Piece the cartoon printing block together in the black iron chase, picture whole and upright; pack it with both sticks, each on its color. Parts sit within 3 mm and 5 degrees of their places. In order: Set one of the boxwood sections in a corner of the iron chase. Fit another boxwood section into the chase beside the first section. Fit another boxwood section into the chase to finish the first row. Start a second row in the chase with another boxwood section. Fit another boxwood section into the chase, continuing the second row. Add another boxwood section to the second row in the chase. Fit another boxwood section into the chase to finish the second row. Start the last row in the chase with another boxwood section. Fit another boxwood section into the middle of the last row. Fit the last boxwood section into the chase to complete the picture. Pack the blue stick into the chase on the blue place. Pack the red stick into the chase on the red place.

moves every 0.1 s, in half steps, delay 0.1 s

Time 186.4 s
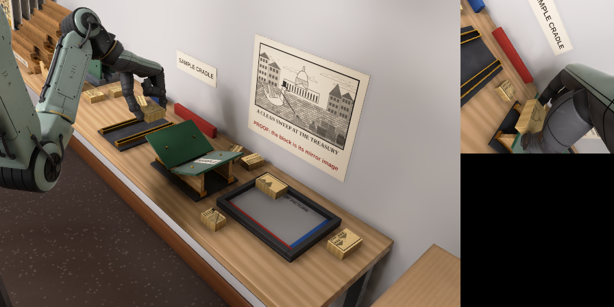C533 R456623488529592473567501574032t519520649i519590650m508554576r487551568e407615408

R582502451495464494500
R581506450494462488500
R576506449493460483500
R573508449492460477500
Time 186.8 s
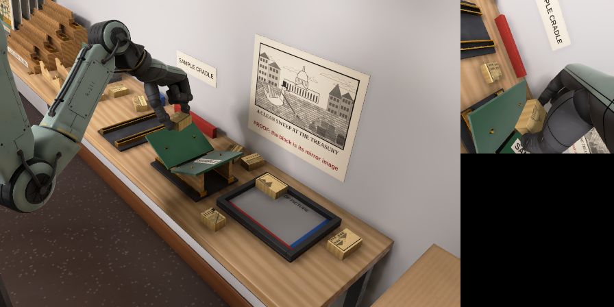C533 R474624478543588479543501590033t519520649i519590650m508554576r487552568e405616397

R568510453494462478500
R559510459497464480500
R554510463498466482500
R554508463500466483500
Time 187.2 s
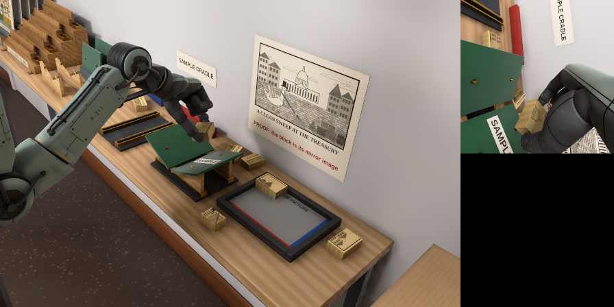C533 R489625469559580491516500599033t519520649i519590650m508554576r487552568e399616390

R554508463502468484500
R553506464502470487500
R550506465503470490500
R552506466503470490500
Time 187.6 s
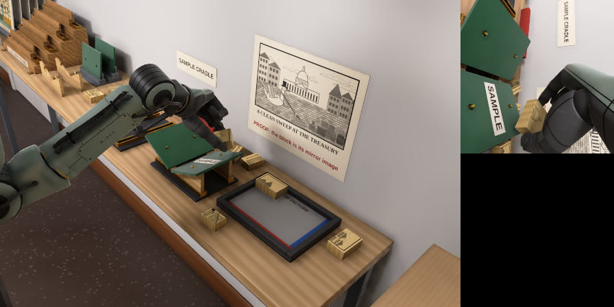C533 R501626461567574508492497600033t520520649i519590650m508554576r487552568e397616392

R558506463502468494500
R566506459500466500500
R572508455499466502500
R574512455496468505500
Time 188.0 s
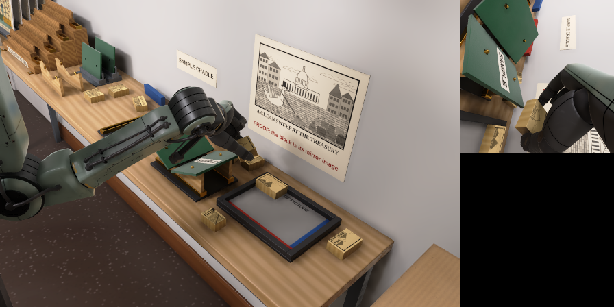C533 R515628453565572526467496594033t519520649i519590650m508554576r487552568e412616397

R575516458491470513500
R572518461487470518500
R568520463487474518500
R562524466486478517500
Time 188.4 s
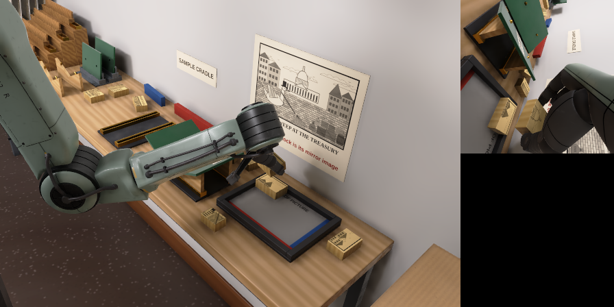C533 R530633445550580534446497584033t520520649i519590650m508554576r487552568e440610397

R557528469484482516500
R551528473484482516500
R546530477485484514500
R538530481486488512500
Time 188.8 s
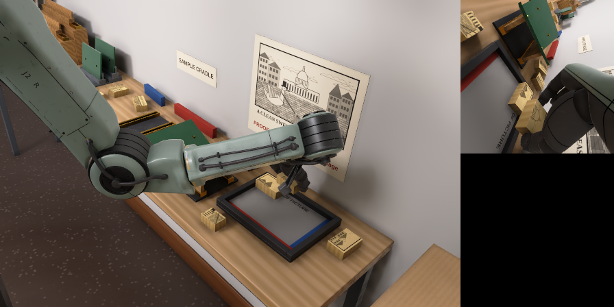C533 R541640438535588531435499576033t519520649i519590650m508554576r487552568e460599397

R521518488491494506500
R505504496
hold
hold
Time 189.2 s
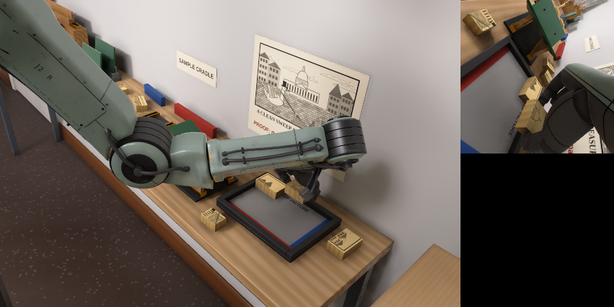C533 R544642437532590529433500574033t519520649i519590650m508554576r487552568e464596397

hold
hold
R500514503500502500500
R500530503500504500500
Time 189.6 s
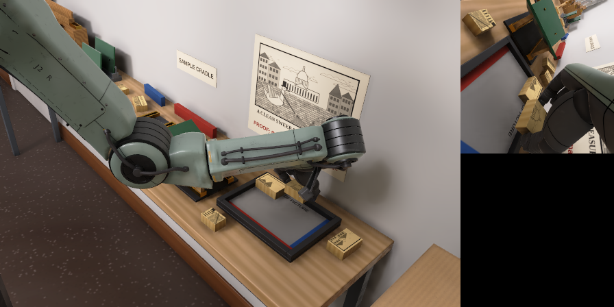C533 R544643437532590528433500575033t519520649i519590650m508554576r487552568e464596398

R502538501
R502536501
R502530501
R500522500
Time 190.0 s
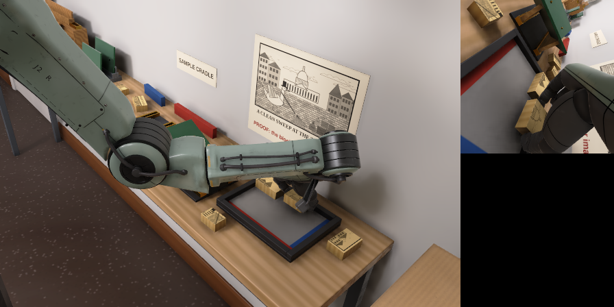C533 R544651437532590528434500575033t519520649i519590650m508554576r487552568e464597398

R503512502
R502506504t501508499i501492499
R500502503t500503500i500497500
R502502501t500499500i500501500
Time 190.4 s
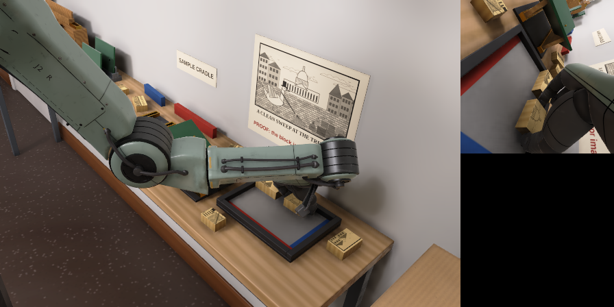C533 R545653438532590528434500575033t520520649i519591650m508554576r487552568e464596398

hold
R500500500t500499500i500501500
Rt500499500i500501500
Rt500497500i500503500
Ri500503500
Rt500498500i500503500m500499502r500499502
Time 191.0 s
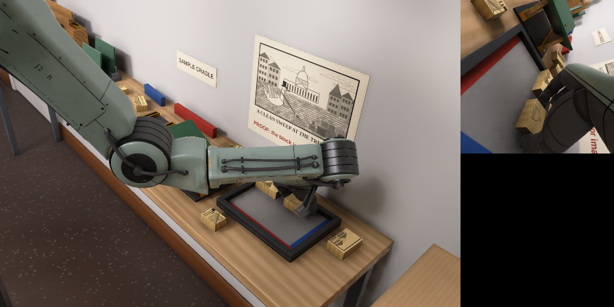C533 R545653438532590528434500575038t519517649i519594650m508554576r487552568e464596398

Rt500501500
Rt500501500
Ri500503500
R500500500502500501500
R501496498509500509500
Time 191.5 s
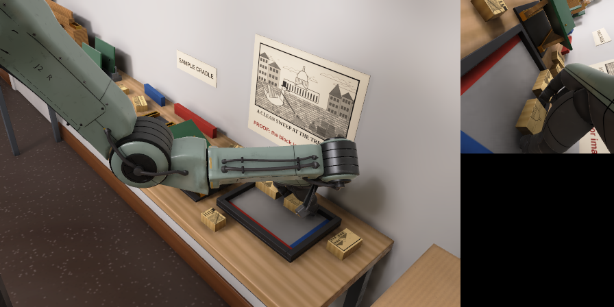C533 R545653438532590528434500575037t519517649i519594650m508553578r487551570e465596398

R502492497518500516500
R504488495525500520500m500500502r500499501
R502490497525500523500i500499500m500499506r500498505
R495492506519500518500i500498500m500500507r500499506
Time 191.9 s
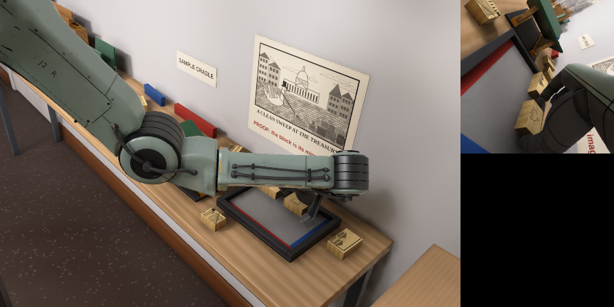C533 R545652438521589541435481574039t520517649i519597650m508553579r487551570e474589394

R488494513510500510500m500500506r500499505
R483496520505500504500m500500503
R483498520
R488500513
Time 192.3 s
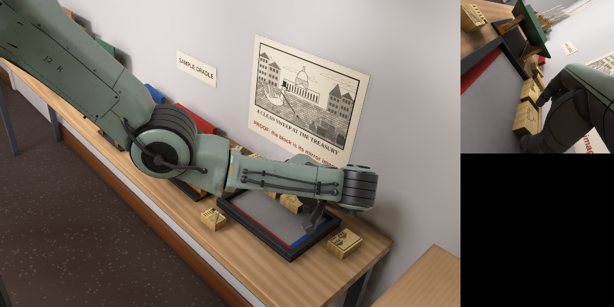C533 R542650441515587548437471572038t519517649i519595650m508553586r487549576e473589395

R493500507
hold
hold
hold
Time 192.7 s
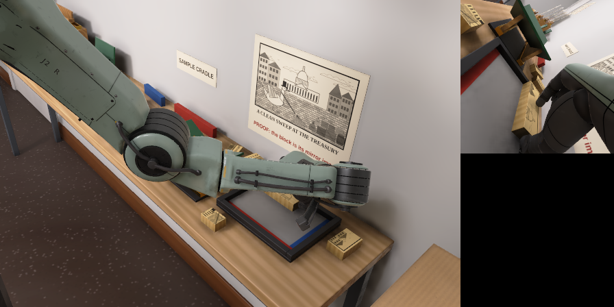C533 R541650442515587548437471572038t519517649i519595650m508552586r487549576e471591395

R504494498t500501500
R506486495t500499500i500502500r500500501
R504476495500502500500t500495500i500505500m500500502r500499502
R504468495498506499500t500491500i500509500m500500503r500499503
R508466486496518499500
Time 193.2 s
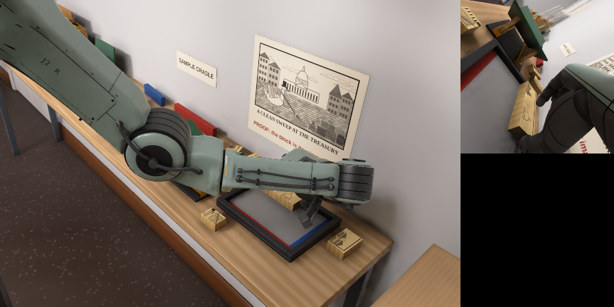C533 R542647442515587547438471573042t519514649i519598650m508552587r487549577e470591395

R515468476493534500500m500500502r500500502
R522480466490550500500t500498500
R529490459487562501500
R535496454486570502500
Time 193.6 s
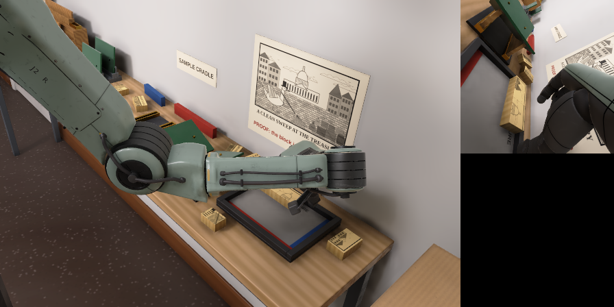C533 R546641435528590534463477590051t519508649i519604650m508552589r487548580e459600393

R538496454486572505500
R538496454487572508500
R540498455487574508500
R541498453489574509500
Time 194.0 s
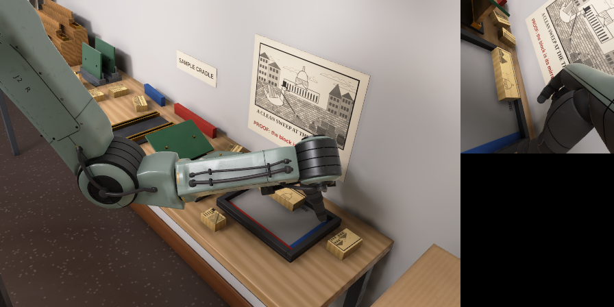C533 R555640423534594507516487598051t519508649i519604650m508552589r487548580e450605393

R541498453489572512500
R539502456490566510500
R538506461493560510500
R528512471495544506500
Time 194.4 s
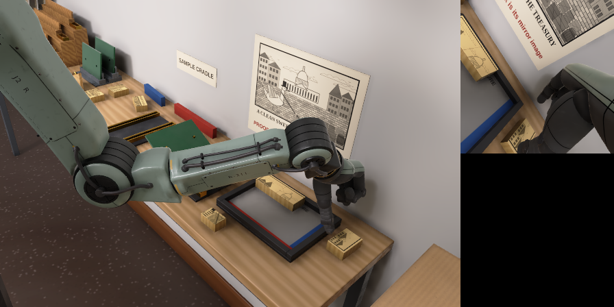C533 R563641412523596485564496577051t519508649i519604650m508552589r487548580e451604395

R516514482496528505500
R506510492
R503502500498504499500
hold
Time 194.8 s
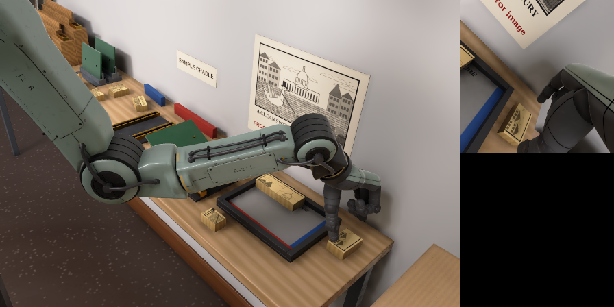C533 R566643409516597480577500564051t519508649i519604650m508552589r487548580e452604396

hold
R500518500
R501534498
R501540498
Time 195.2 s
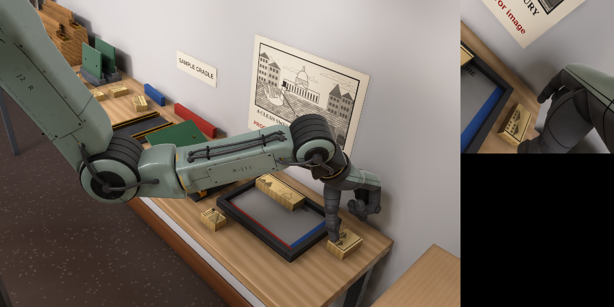C533 R566646409517597480577500564051t519508649i519604650m508552589r487548580e452604396

R501538498500500500500
R500532500
R500522500t500502500
R499512502t500505500i500497500
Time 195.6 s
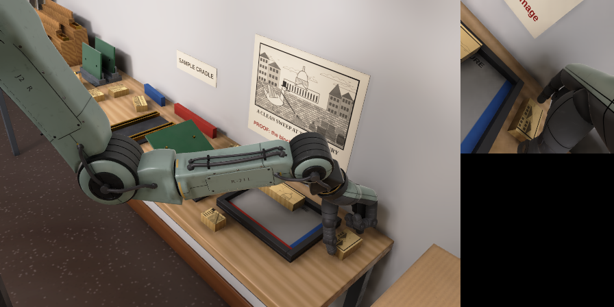C533 R566653409516597480577500563051t519508649i519604650m508552589r487548580e451604396

hold
R500502500t500504500
Rt500504500i500497500
Rt500504500i500497500
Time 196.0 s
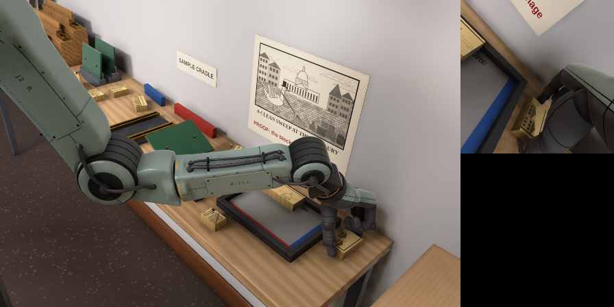C533 R566654409517597480577500564045t519513649i519601650m508552589r487548580e451605396

Rt500504500i500497500
Rt500504500i500496500
Rt500504500
Rt500501500i500499500
Rt501505499i501496499m500500498r500500498
R500496500t501509499i501492499m500500496r500500496
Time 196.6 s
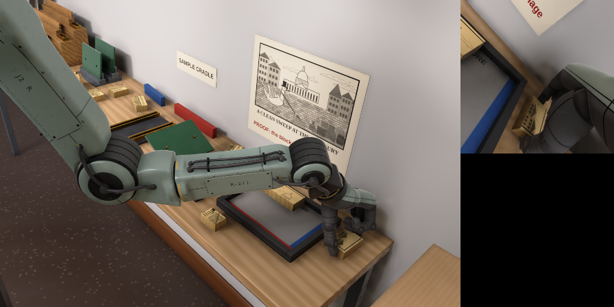C533 R566654409517597480577500564040t519516649i519598650m508552589r487548580e451605396

R497482500i501491499
R496468502500496500500t500511499i501489499m500500496r500500496
R491462506500484500500m500500496r500500497
R486460509500470500500m500500496r500500497
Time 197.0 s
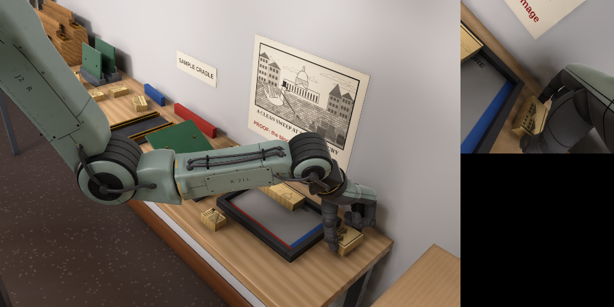C533 R566650409517597480575500566038t520517648i520597650m508552585r487548575e451604396

R477470515500452500500m500500496r500501497
R472480519500436503500
R468486521500428503500m500500496r500501497
R466488523502426501500
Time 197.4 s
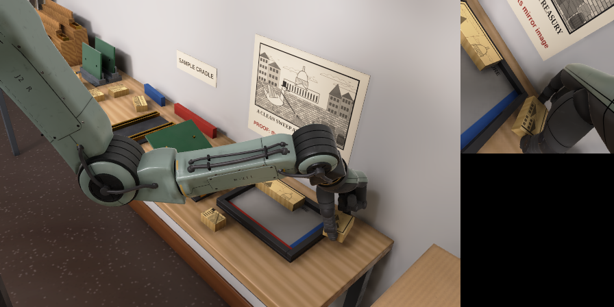C533 R561644413524596488544500590038t519517648i520597650m508552580r487549571e455602393

R464490523502424501500t501511499m500501497r500501497
R465488524502424501500
R466488523500424503500
R466490523500424503500m500501499r500502499
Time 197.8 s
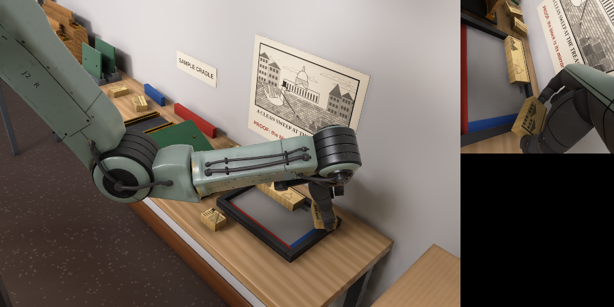C533 R553641419527596503489500599039t519517649i520597650m508553577r487550568e463597392

R469492522500428503500
R472496522500436503500
R478500516499450502500
R485504511499466502500
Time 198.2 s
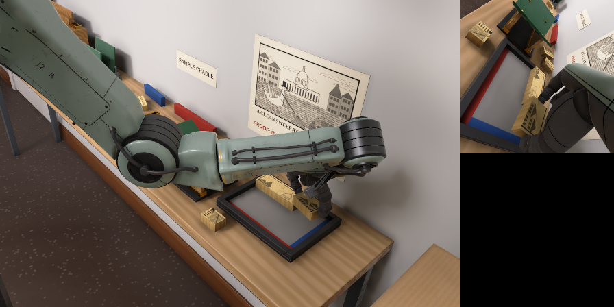C533 R546640424521596515441500581039t519517649i520597650m508554576r487552568e471591395

R494504505502484501500
R499502502502496501500
hold
hold
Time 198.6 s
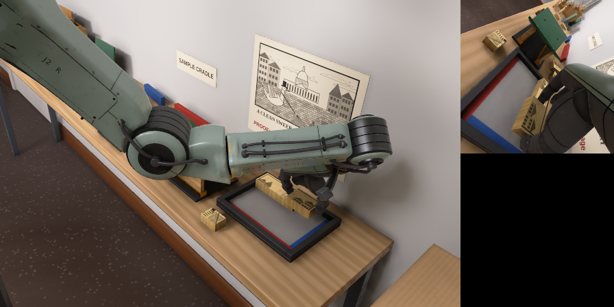C533 R545641425519596518433500574039t519517649i520597650m508554576r487552568e473589395

R501514498
R502528497
R501532498
R500528500
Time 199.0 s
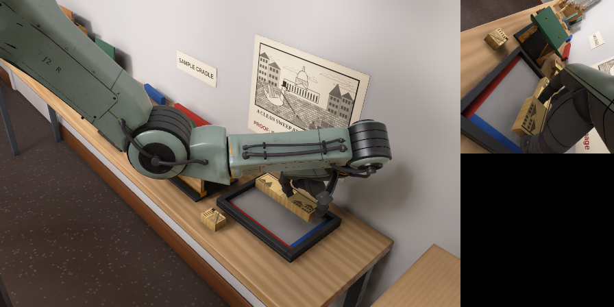C533 R545645425519597518433499574039t519517649i520597650m508554576r487552568e473589395

R500522500
R500514500
R500510500
R498510499
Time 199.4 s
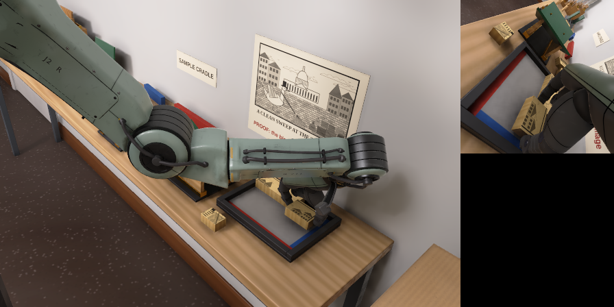C533 R546650425519597518433499574039t519517649i520597650m508554576r487552568e473589395

R498508499
R500508500t501508500i500492500
Rt500503500i500497500
R500504500t500499500i501500500
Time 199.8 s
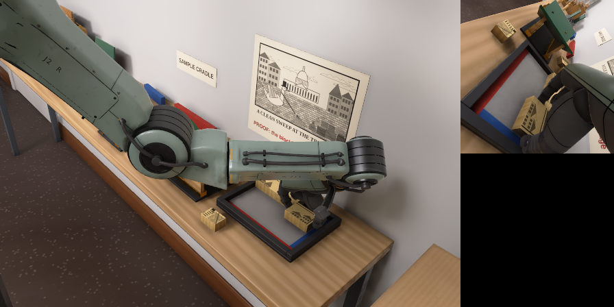C533 R545651425519597518433500574039t519518649i519598650m508554576r487552568e473589395

Rt500498500i501500500
hold
Rt500497500i499500500
Rt500496500
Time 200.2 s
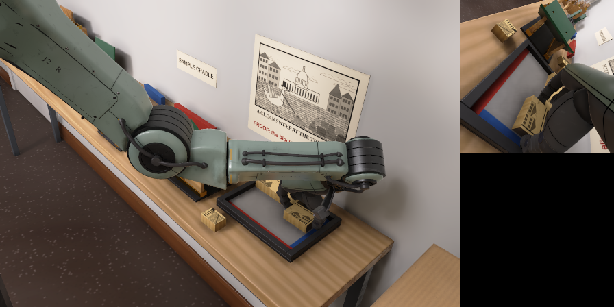C533 R545652425519597518433500574040t519518649i520600650m508554576r487552568e473589395

R500500500
R500498500t500495500i500499500
R500494497t501495500
R495492494t501495500
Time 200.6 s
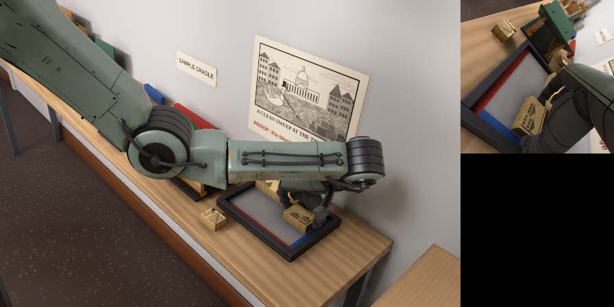C533 R545651425519597518433500574042t519517648i519600650m508554576r487552568e473589395

R473494476t501495500
R457496457
R478498455t500499500m500500501r500499501
R514500461m500499503r500499502
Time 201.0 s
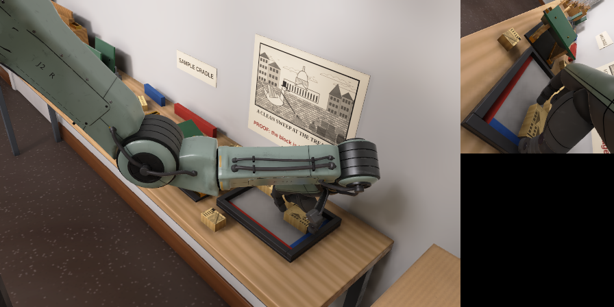C533 R540650418520596518433500574046t520512648i519600650m508554576r487552568e467594392

R537502462t499501500i500499500m500499507r500498506
R540502465m500500507r500499506
R529500484t500501500m500500507r500499507
R518500506m500499506r500499506
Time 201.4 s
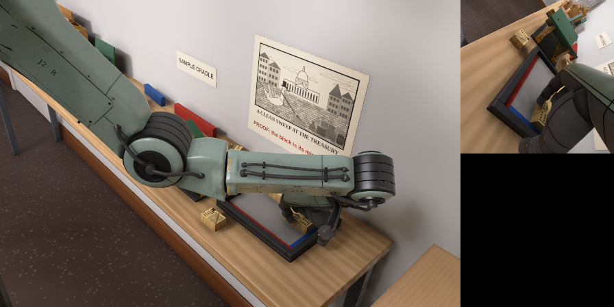C533 R547650411519596518433499574045t519513648i519599650m508553583r487550573e476586389

R514498515m500499505r500498505
R513500517
R516500516
R514500515
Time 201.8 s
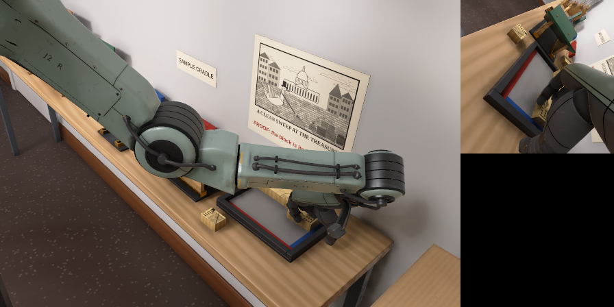C533 R550651414519597518433499574044t519513648i519599650m508552589r487548579e479583390

R514498515
R512498514
R512500511
R509500509
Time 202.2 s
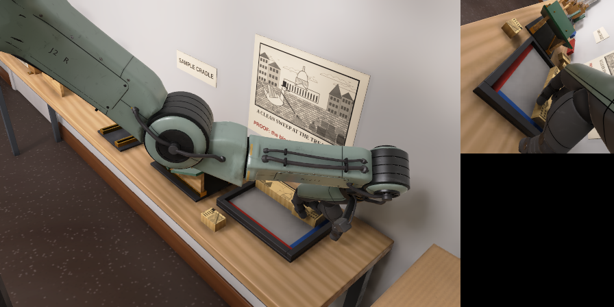C533 R553650417519597518433499574044t519513648i519599650m508553589r487548579e482579391

hold
hold
hold
R497494498
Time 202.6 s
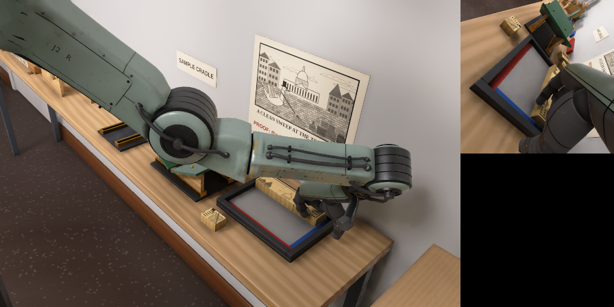C533 R554650417519597518433500574044t519513648i520599650m508553589r487548579e483579392

R494486495t500502500i499498500m500500501
R491474499501502498500t500506500i499495500
R494462505502504497500i500495500
R490454517505508496500t500505500i500495500
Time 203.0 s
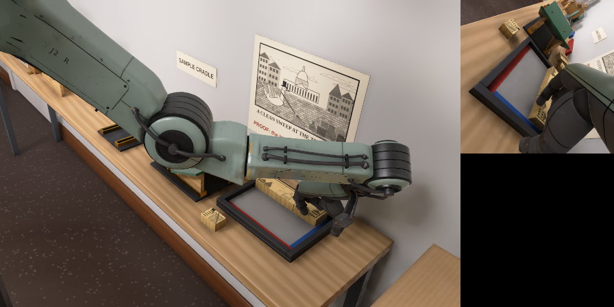C533 R552646417520596518433500575039t519516648i519596650m508552589r487548579e479583391

R486450527506510495500t500501500i500498500
R481450533506512492500t500504500i500495500m500500498r500500499
R476452540508514489500t500501500i500499500m499500500r500500501
R473456545509516487500t500502500i500497500m499500500r500501500
